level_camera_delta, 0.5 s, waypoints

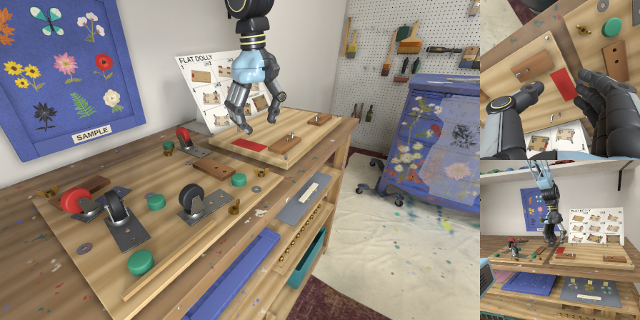R 41 203 596, 6 100 3, -93 7 -36, 60, tips 0 -42 176, 30 41 178, 0 40 178, -30 41 178. Base. Camera 321, -2 48 88, 100 4 0

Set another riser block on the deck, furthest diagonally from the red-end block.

R401550407497447506500t500499500i500500500m500500500r500500500
